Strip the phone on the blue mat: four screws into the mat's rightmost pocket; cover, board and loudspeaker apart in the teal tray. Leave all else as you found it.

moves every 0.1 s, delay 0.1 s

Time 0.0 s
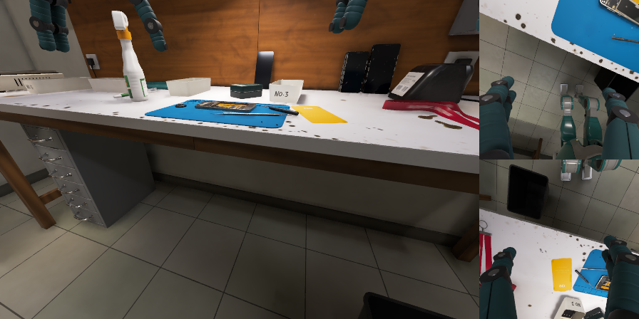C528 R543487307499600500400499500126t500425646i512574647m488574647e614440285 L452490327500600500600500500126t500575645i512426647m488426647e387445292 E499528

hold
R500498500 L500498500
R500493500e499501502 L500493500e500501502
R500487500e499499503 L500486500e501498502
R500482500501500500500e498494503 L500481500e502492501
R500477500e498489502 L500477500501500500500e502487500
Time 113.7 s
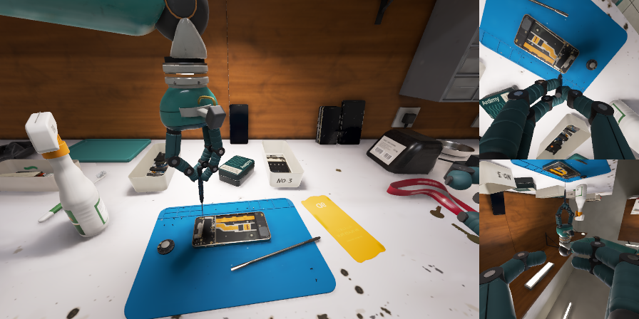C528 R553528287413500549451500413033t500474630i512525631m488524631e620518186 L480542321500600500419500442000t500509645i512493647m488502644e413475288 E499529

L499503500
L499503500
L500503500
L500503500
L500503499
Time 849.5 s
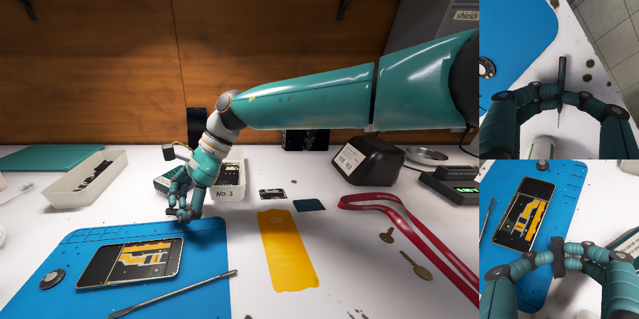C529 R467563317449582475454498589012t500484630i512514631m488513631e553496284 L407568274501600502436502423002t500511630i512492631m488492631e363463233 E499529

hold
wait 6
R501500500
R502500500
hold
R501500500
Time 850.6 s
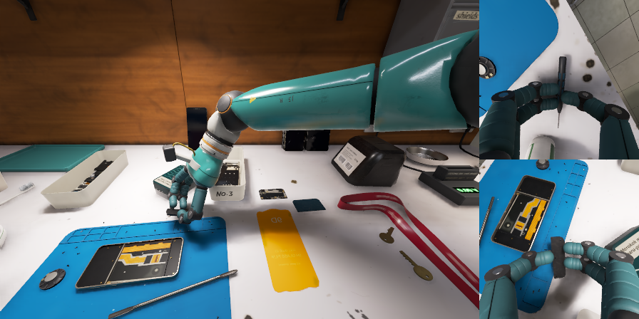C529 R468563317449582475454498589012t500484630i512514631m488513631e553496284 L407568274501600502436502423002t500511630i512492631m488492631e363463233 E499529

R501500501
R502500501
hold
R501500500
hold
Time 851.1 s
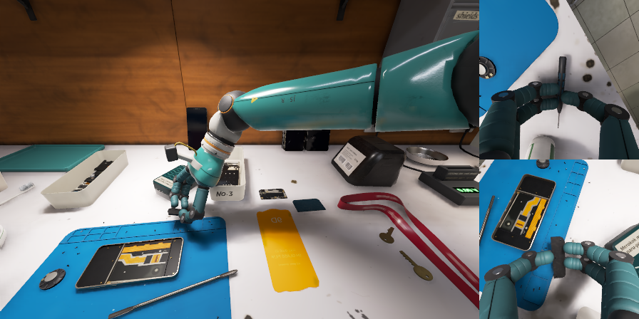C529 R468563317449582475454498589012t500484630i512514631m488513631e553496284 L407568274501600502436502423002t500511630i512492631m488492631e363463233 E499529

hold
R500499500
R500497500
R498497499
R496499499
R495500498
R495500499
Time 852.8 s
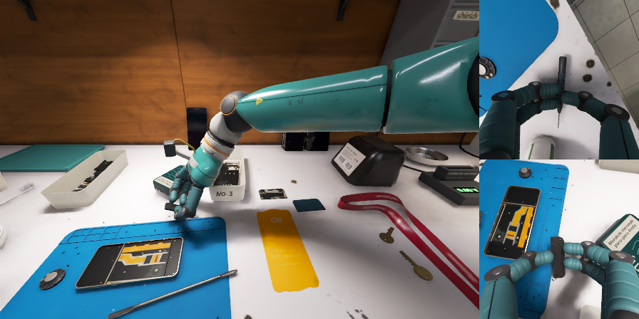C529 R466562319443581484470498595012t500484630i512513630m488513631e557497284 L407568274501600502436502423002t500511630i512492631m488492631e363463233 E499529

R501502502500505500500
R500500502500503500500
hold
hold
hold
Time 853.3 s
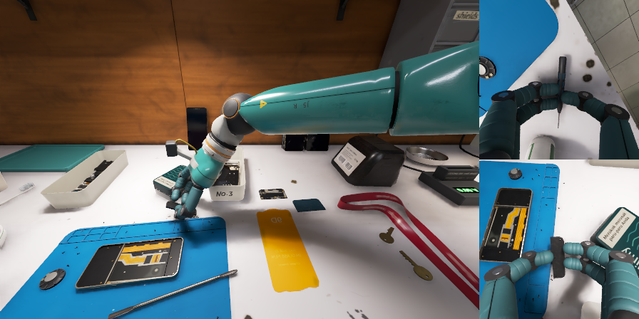C529 R466563321442581488477498597012t500484630i512513630m488513630e559497284 L407568274501600502436502423002t500511630i512492631m488492631e363463233 E499529

hold
R500501500
R500502500
hold
R500501500
R500501500
hold
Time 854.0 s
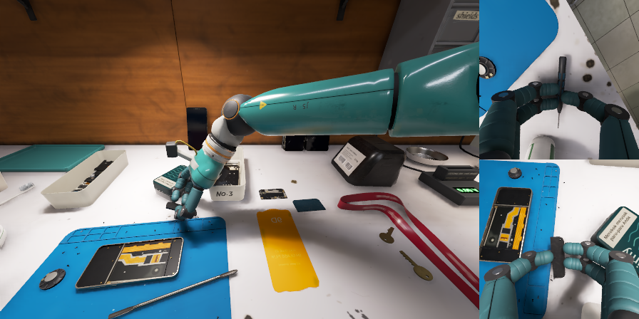C529 R466563321442581488477498597012t500484630i512513630m488513630e558498284 L407568274501600502436502423002t500511630i512492631m488492631e363463233 E499529

R500501500
R500502500
R500500500
Rt500503498m500498500
hold
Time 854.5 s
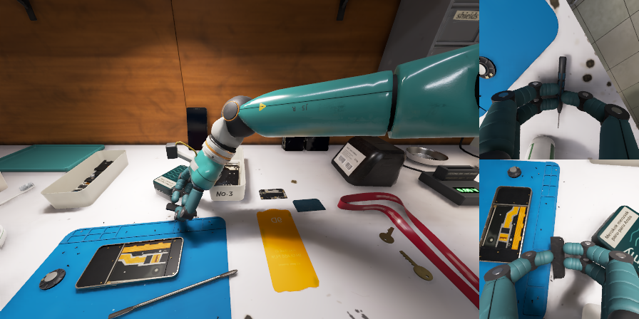C529 R466564320442581488477498597012t500484630i512513630m488513630e558498284 L407568274501600502436502423002t500511630i512492631m488492631e363463233 E499529

hold
hold
hold
hold
R500498500
R500496500
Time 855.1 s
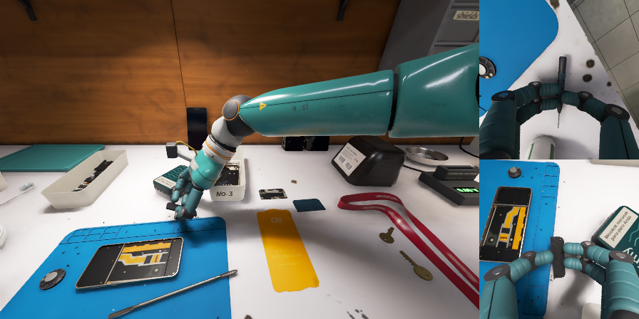C529 R466563320442581488477498597012t500484630i512513630m488513631e558498284 L407568274501600502436502423002t500511630i512492631m488492631e363463233 E499529

R501497499
R502499497
R502501496
R502500497
hold
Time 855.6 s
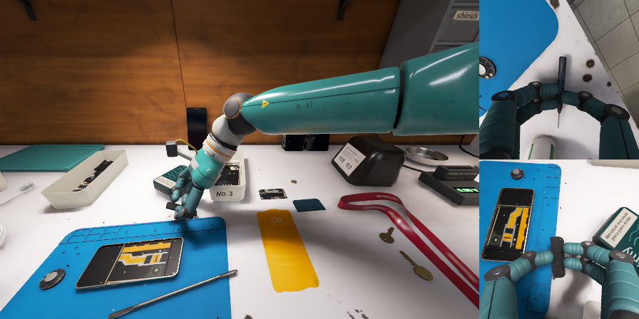C529 R467562320442581488477498597012t500484630i512513630m488513631e560497284 L407568274501600502436502423002t500511630i512492631m488492631e363463233 E499529

hold
hold
R500501500
hold
R500501500
R499501500
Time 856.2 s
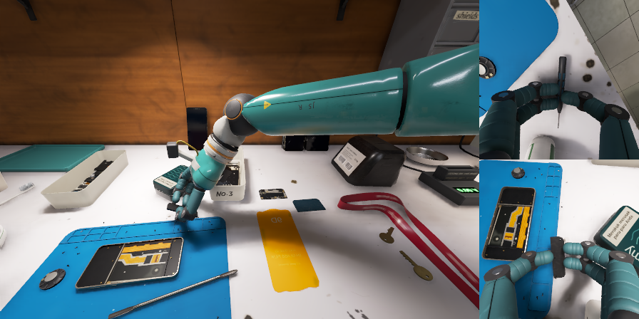C529 R467563319442581488477498597012t500484630i512513630m488513631e560498284 L407568274501600502436502423002t500511630i512492631m488492631e363463233 E499529

hold
R500501500
R501501500
R501501500
R501501500
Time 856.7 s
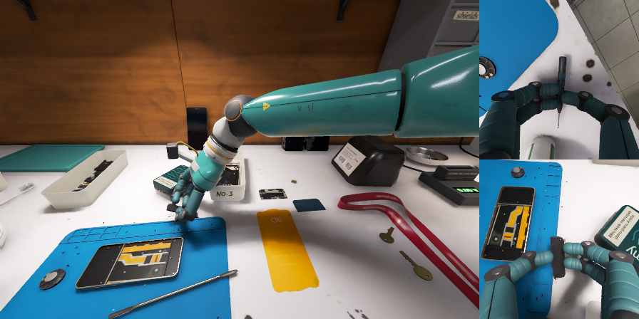C529 R467563319442581488477498597012t500484630i512513630m488513631e560498284 L407568274501600502436502423002t500511630i512492631m488492631e363463233 E499529

R501501500
R502500501
R502500501
R502500501
R502500501
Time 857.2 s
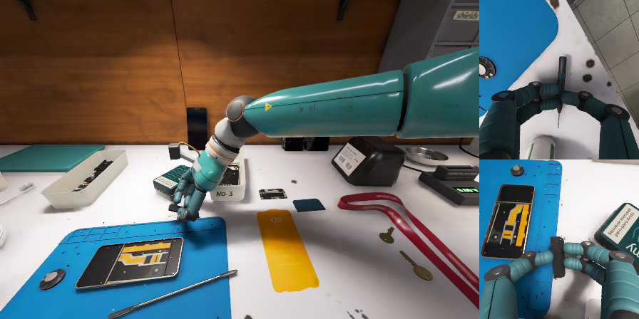C529 R468563319442581488477498597012t500484630i512513630m488513631e561498284 L407568274501600502436502423002t500511630i512492631m488492631e363463233 E499529

R502500501i500498500m500498499
R502500500
hold
hold
hold
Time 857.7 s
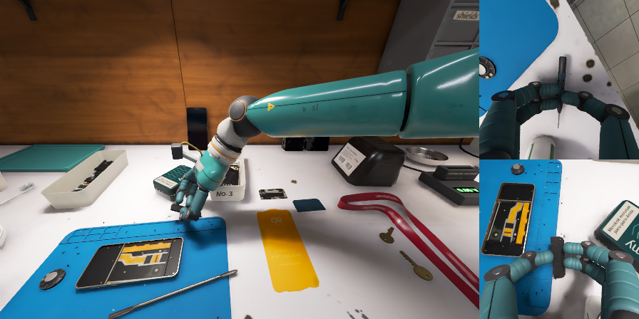C529 R469563320442581488477498597012t500484630i512513631m488513631e561498284 L407568274501600502436502423002t500511630i512492631m488492631e363463233 E499529

R501500500
hold
R502500501
hold
R502500500
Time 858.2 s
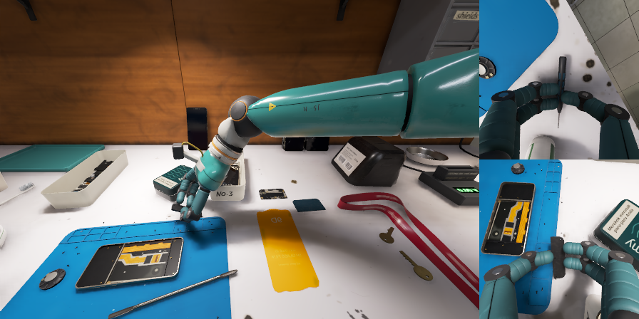C529 R469563320442581488477498597012t500484630i512513631m488513631e562498284 L407568274501600502436502423002t500511630i512492631m488492631e363463233 E499529

hold
R501500500
hold
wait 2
R499498500
R498495500
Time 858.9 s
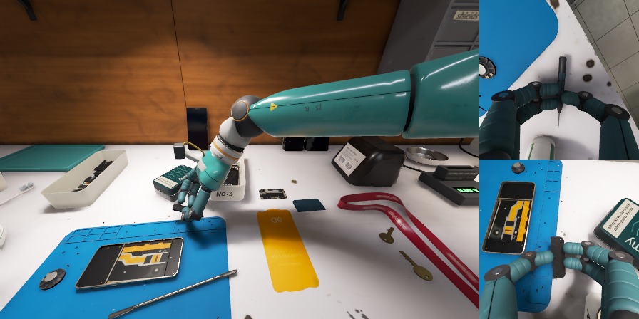C529 R470563320442581488477498597012t500484630i512513631m488513631e562498284 L407568274501600502436502423002t500511630i512492631m488492631e363463233 E499529

R498494499
R499494499500501499500
R504493497502503493500
R508491495504506486500 Lm500503499
R510492495505507483500
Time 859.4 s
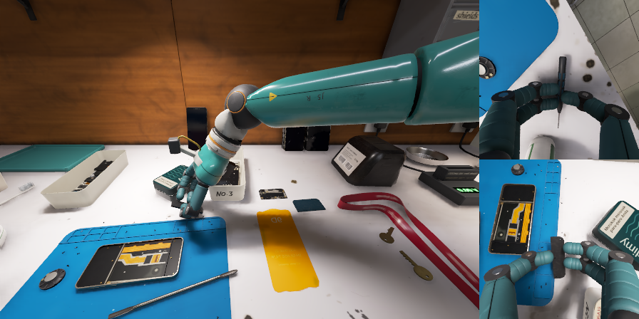C529 R470560319448585492480497598012t500484630i512513631m488513631e563495285 L407568274501600502436502423002t500511630i512492631m488492631e363463233 E499529

R510495496504507482500
R510497497504507482500
R509497497504507482500
R509498498505506482500
R509500499505506482500
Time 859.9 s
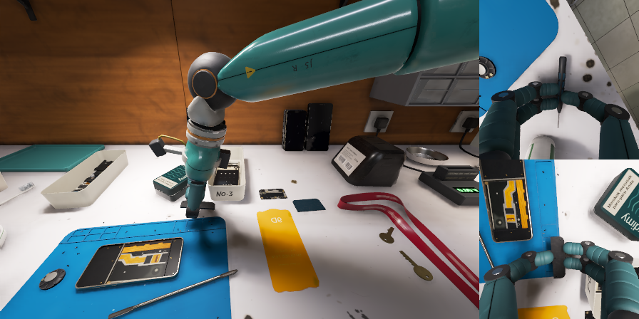C529 R477558317478597505492494599012t500484630i512513631m488513631e559482289 L407568274501600502436502423002t500511630i512492631m488492631e363463233 E499529

R509502500504507482500
R508502501504507482500
R508503502505507482500
R508505503505507482500
R507508504505507482500
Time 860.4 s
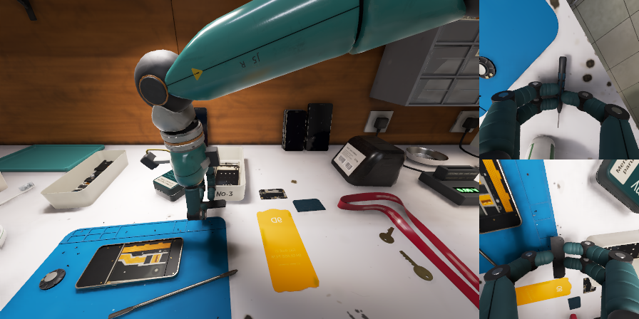C529 R482559318513598514501486599012t500484630i512513631m488513631e544477289 L407568274501600502436502423002t500511630i512492631m488492631e363463233 E499529

R507509504505507482500
R506510505505506482500
R506510506505506484500
R504507503503504490500
R501502501i500498498
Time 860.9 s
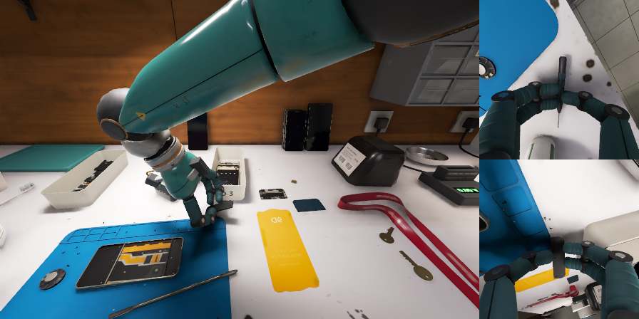C529 R487564321544588518507476597012t500484630i512513631m488513631e524481282 L407568274501600502436502423002t500511630i512492631m488492631e363463233 E499529

R500500501
hold
hold
R499502500
R498503500
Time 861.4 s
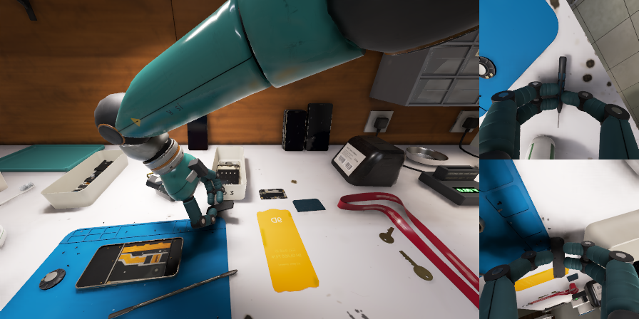C529 R487564321545587518507476597012t500484630i512513630m488513631e522483280 L407568274501600502436502423002t500511630i512492631m488492631e363463233 E499529

R498503500
hold
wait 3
R500501500
hold
R500502500
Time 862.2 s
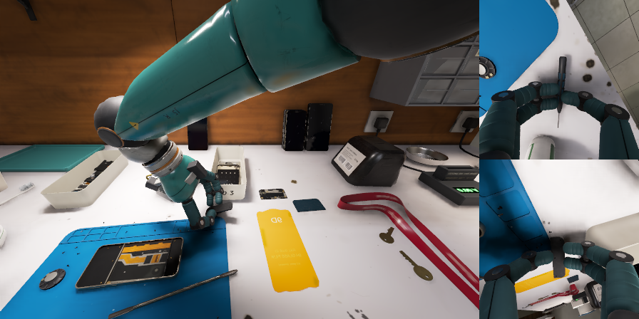C529 R486565321545587518507476597012t500484630i512513630m488513631e521483279 L407568274501600502436502423002t500511630i512492631m488492631e363463233 E499529

hold
R500501500
R500501500
R500502500
hold
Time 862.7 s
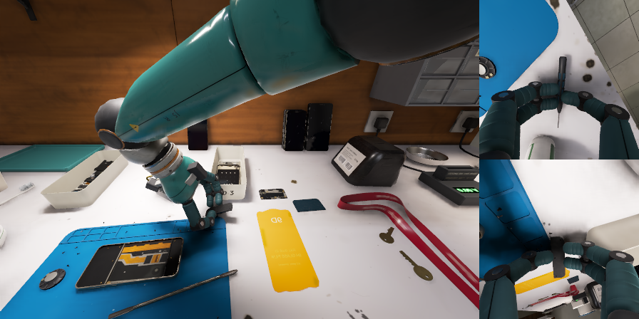C529 R486566321545587519507476597012t500484630i512513630m488513631e521484279 L407568274501600502436502423002t500511630i512492631m488492631e363463233 E499529

R500501500
R500500500
hold
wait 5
R499500500
R498500500
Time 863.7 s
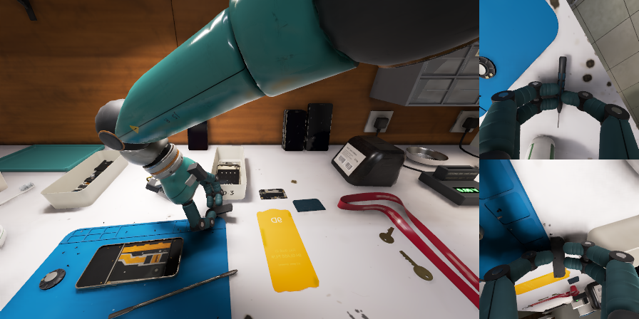C529 R486566321545587518507476597012t500484630i512513630m488513631e521484279 L407568274501600502436502423002t500511630i512492631m488492631e363463233 E499529

R497500500
R497500500
R497500500
R497500500
R497500500
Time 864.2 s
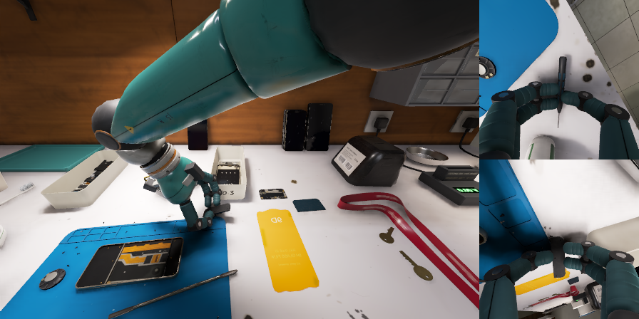C529 R485566321545587518508476597012t500484630i512513630m488513631e519485278 L407568274501600502436502423002t500511630i512492631m488492631e363463233 E499529

R497500500
R497500501
hold
hold
hold
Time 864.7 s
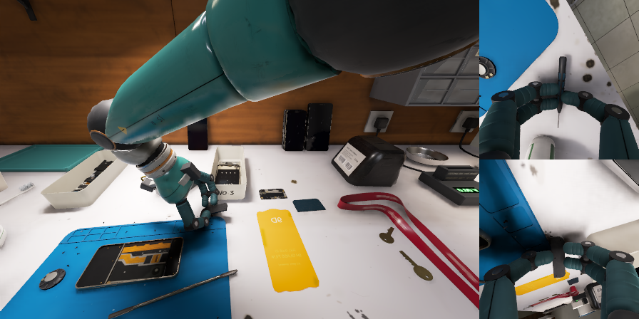C529 R483566321545587518508476597012t500484630i512513630m488513631e517485276 L407568274501600502436502423002t500511630i512492631m488492631e363463233 E499529

hold
R501500500500499499500
R501500499
R499500498500500500500
R498500499500501501500
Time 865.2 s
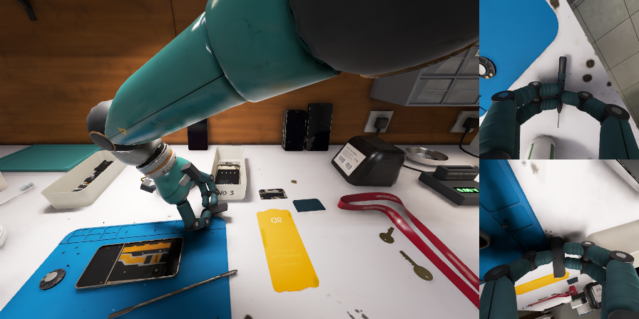C529 R483566321545587519506476597012t500484630i512513630m488513631e517485276 L407568274501600502436502423002t500511630i512492631m488492631e363463233 E499529

R497500500500502501500
R497500501500503501500
R497500501499503501500
R497500501499502502500t500503499i500498499m500497498
R496500500500502502500 Lm500504498
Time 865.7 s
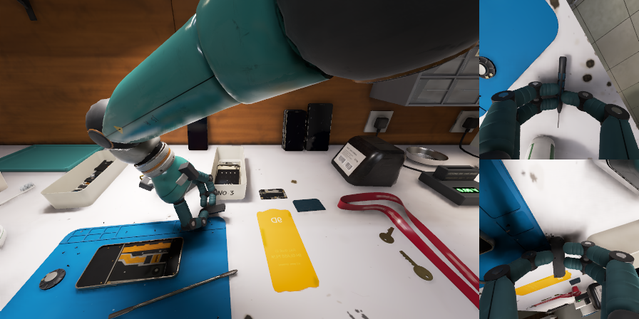C529 R482566321545588516511476597012t500484630i512513630m488513631e514486274 L407568274501600502436502423002t500511630i512492631m488492631e363463233 E499529

R497500501500503501500
R497500501500502501500
R498500500
hold
hold
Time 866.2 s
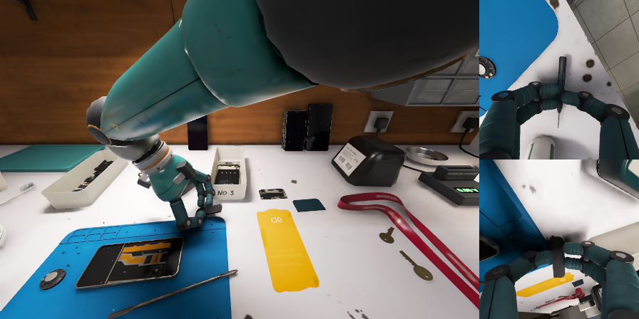C529 R481566321543589515514477596012t500484630i512513630m488513631e513487273 L407568274501600502436502423002t500511630i512492631m488492631e363463233 E499529

R500500501500501500500
hold
R498501500499501501500
R498501501499501502500
R497501501499502503500
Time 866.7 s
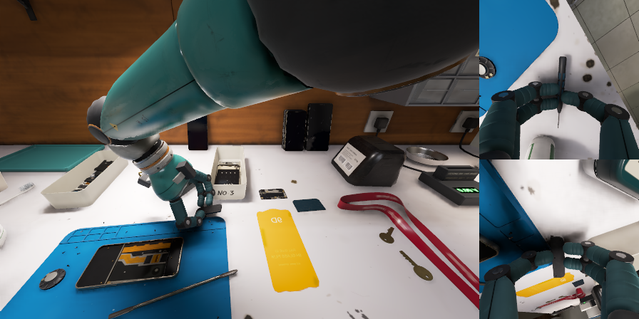C529 R480566321543589514516478596012t500484630i512513630m488513631e511487271 L407568274501600502436502423002t500511630i512492631m488492631e363463233 E499529

R497501501499502503500
R497501501498502503500
R497501501498502503500
R497501501499502503500
R497500501499501503500
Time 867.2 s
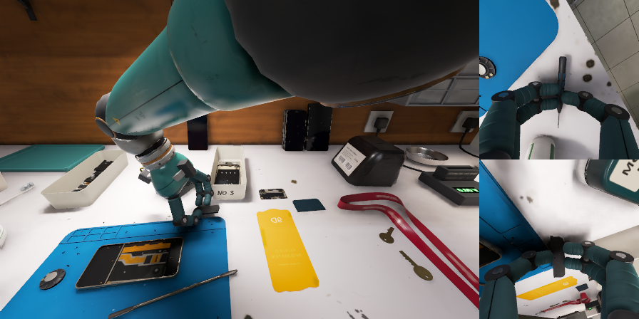C529 R479567322538592510521482596012t500484630i512513630m488513631e509488269 L407568274501600502436502423002t500511630i512492631m488492631e363463233 E499529

R498500502499501503500
R497501502500501503500
R497501501500501502500e493502494
R498500501499501502500e492502492
Re496501497
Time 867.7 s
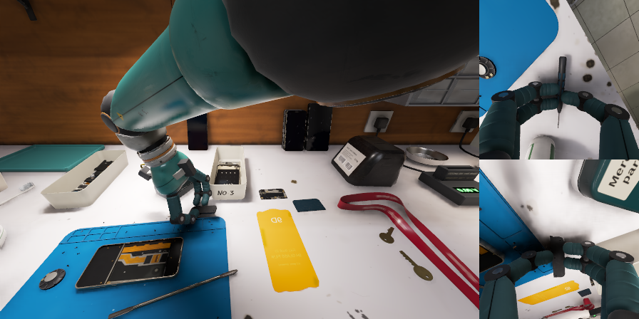C529 R477567322533594508523484596012t500484630i512513630m488513631e508488269 L407568274501600502436502423002t500511630i512492631m488492631e363463233 E499529

R500500500t500504498i500499501
hold
hold
R500499500e509497509
R501497499500500501500e520493519
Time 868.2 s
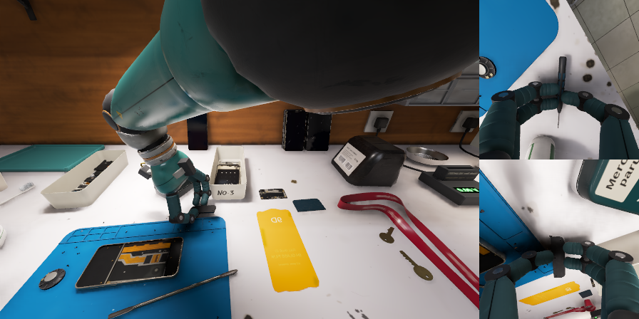C529 R477567322532594507524485596012t500484630i512513631m488513631e507488268 L407568274501600502436502423002t500511630i512492631m488492631e363463233 E499529

R500495501499499505500
R496493503498498509500
R494495503497497510500
R493495504498497511500t500503498i500498499
R494497504498497511500
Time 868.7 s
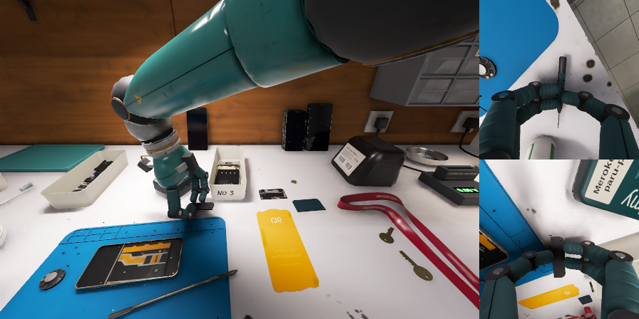C529 R475565323522597506523489597012t500484630i512513631m488513631e519484278 L407568274501600502436502423002t500511630i512492631m488492631e362463233 E499529

R495501504498497511500
R495503503497497511500
R495502503498497510500
R497501502499498506500
hold
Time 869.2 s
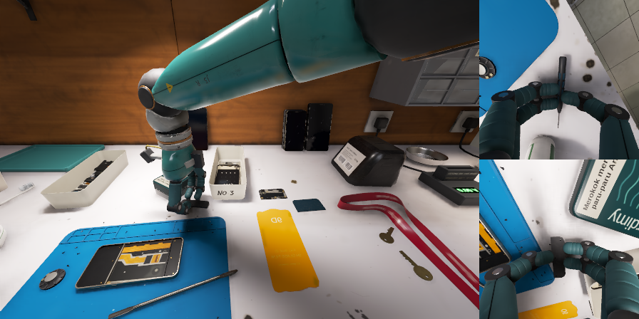C529 R472565325502600503519497598012t500484630i512513631m488513631e529484283 L407568274501600502436502423002t500511630i512492631m488492631e363463233 E499529

hold
R499506501
R498511502
R498509501
R499504500
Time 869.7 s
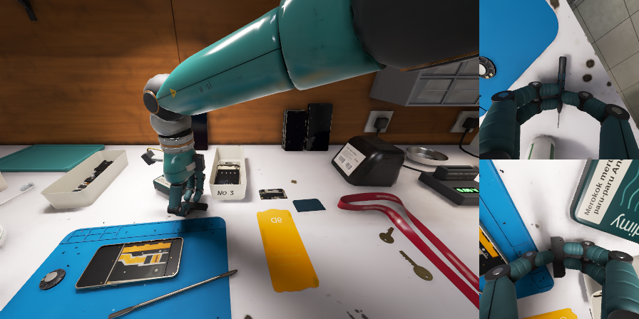C529 R471567326501600502518498598012t500484630i512513631m488513631e528485282 L407568274501600502436502423002t500511630i512492631m488492631e363463233 E499529

R500503500
R500503500
R500502500
hold
Ri500498498m500498499
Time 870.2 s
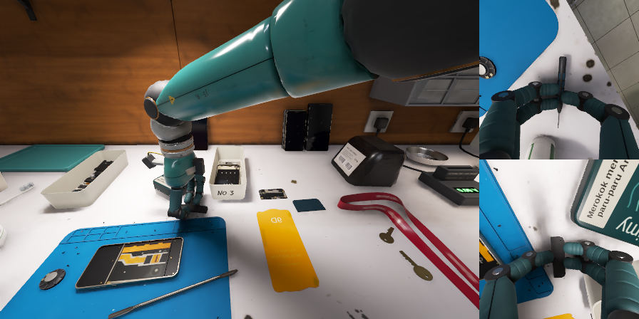C529 R471569326501600502518498598012t500484630i512513631m488513631e526486281 L407568274501600502436502423002t500511630i512492631m488492631e363463233 E499529

hold
Rt500502499
Rt500501500i500499500m500499500
Rt500499500i500501501m500501500
Rt500498500i500502501m500502500
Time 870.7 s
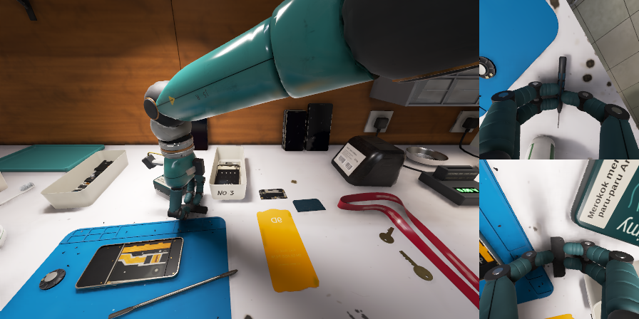C529 R471569326501600502518498598012t500484630i512513631m488513631e526486281 L407568274501600502436502423002t500511630i512492631m488492631e363463233 E499529

Rt500496500i500504500m500504500
Rt500492500i500509500m500509500
Rt500494499i500508499
hold
Rm500502500
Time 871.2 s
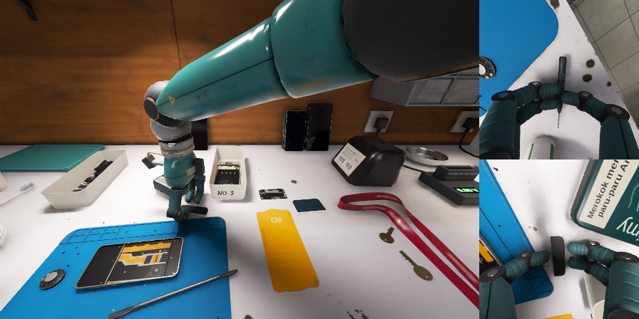C529 R471569326501600502518498598026t500477630i512520631m488520631e526486281 L407568274501600502436502423002t500511630i512492631m488492631e363463233 E499529

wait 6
R499500499
hold
hold
hold
R500501500
R500502500
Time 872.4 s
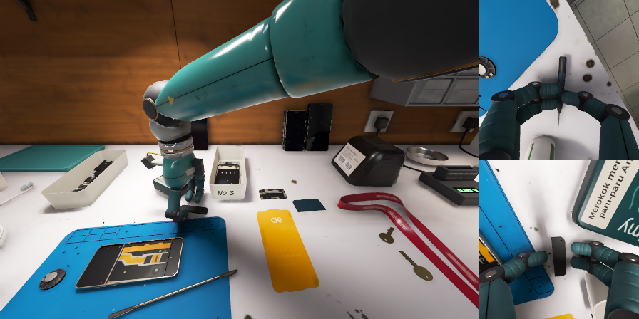C529 R470569326501600502518498598029t500476629i512523631m488522631e526486281 L407568274501600502436502423002t500511630i512492631m488492631e363463233 E499529

R501503500
R500503500
R500503500
R500500500
hold
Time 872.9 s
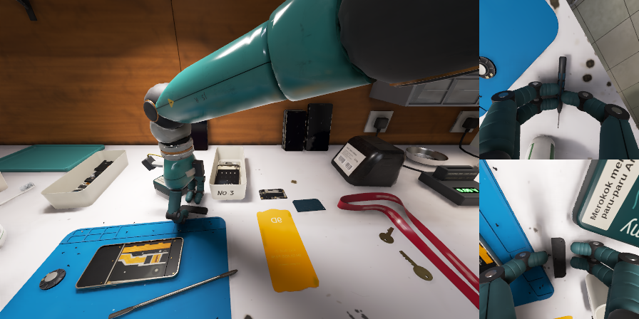C529 R470570326501600502518498598029t500477629i512523631m488522631e526487280 L407568274501600502436502423002t500511630i512492631m488492631e363463233 E499529

Rt500499501
hold
R500500500t500500501
hold
Rt500501501i500499500m500499500
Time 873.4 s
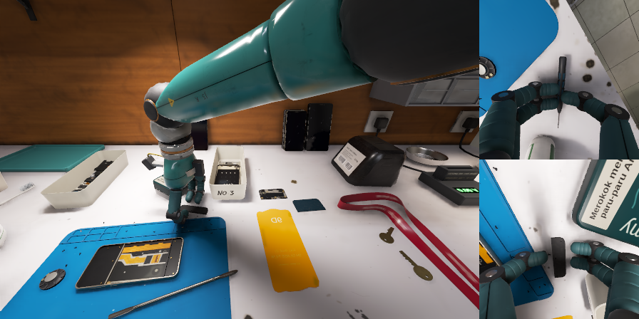C529 R470570326501600502518498598029t500476629i512523631m488522631e526487281 L407568274501600502436502423002t500511630i512492631m488492631e363463233 E499529

Rt500505500i500495500m500495500
hold
Ri500495500m500495500
Rt500503500i500495500m500495500
Ri500495500m500495500
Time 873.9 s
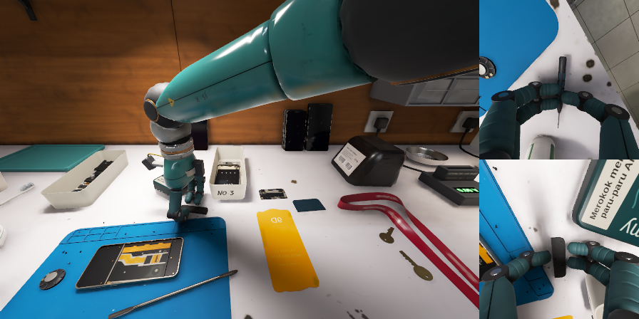C529 R470570326501600502518498598020t500481630i512518631m488518631e526487281 L407568274501600502436502423002t500511630i512492631m488492631e363463233 E499529

Rt500503500i500495500m500495500
Rt500503500i500495500m500495500
Rt500504500i500495500m500495500
Rt500500499i500499499m500499499
Rt500501498m500498498
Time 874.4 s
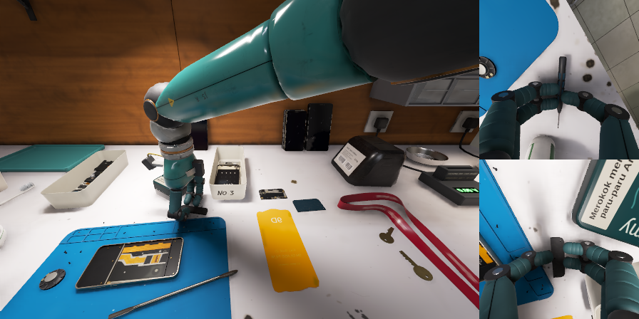C529 R470570326501600502518497598012t500483630i512513631m488513632e526487281 L407568274501600502436502423002t500511630i512492631m488492631e363463233 E499529

Ri500499498
Rt500503499i500498499m500497499
hold
R500501500
hold
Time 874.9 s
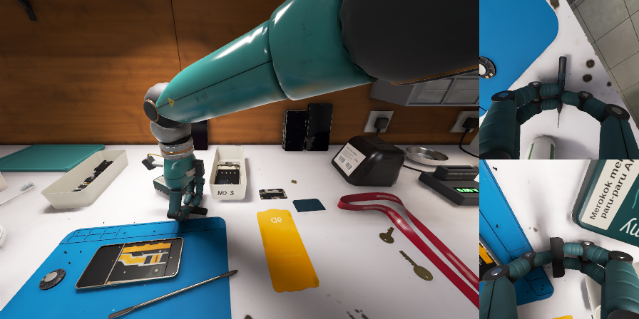C529 R470570326501600502518498598012t500483630i512513630m488512631e526487281 L407568274501600502436502423002t500511630i512492631m488492631e363463233 E499529

hold
R500498500
R500495500
R500490500
R500487500
R501490500
